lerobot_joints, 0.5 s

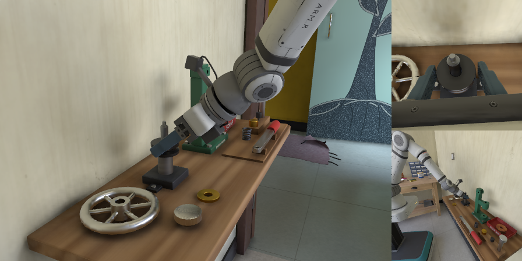R joints 9 31 112 108 27 47, 698 -2 78, 70 33 -64, 43 -90 0, 62. Torso joints 426. Camera 214 382 314, 68 -66 -32, -69 -72 0
{"j1.pos": 9.0, "j2.pos": 31.4, "j3.pos": 112.5, "j4.pos": 107.5, "j5.pos": 27.2, "j6.pos": 47.2, "grip.pos": 56, "t1.pos": 425.7}

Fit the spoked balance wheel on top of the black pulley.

{"j1.pos": 10.0, "j2.pos": 29.1, "j3.pos": 113.6, "j4.pos": 102.3, "j5.pos": 28.5, "j6.pos": 50.5, "grip.pos": 62, "t1.pos": 425.7}
